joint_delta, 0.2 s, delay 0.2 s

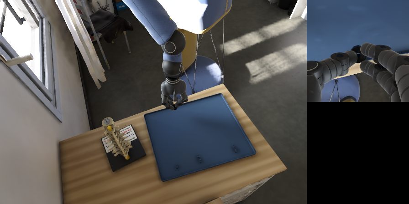R joints 13 129 -46 126 -45 15 -110, 357 -715 91, 1 -1 -100, -75 -66 0, 4, tips 0 -12 177, 15 13 179, -15 15 178. Torso joints 510. Base. Camera 742 -1153 935, -46 37 -81, 74 67 -11

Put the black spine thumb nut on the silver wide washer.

R533567485420474624405496t500514494i500488495m500490496 B500500500
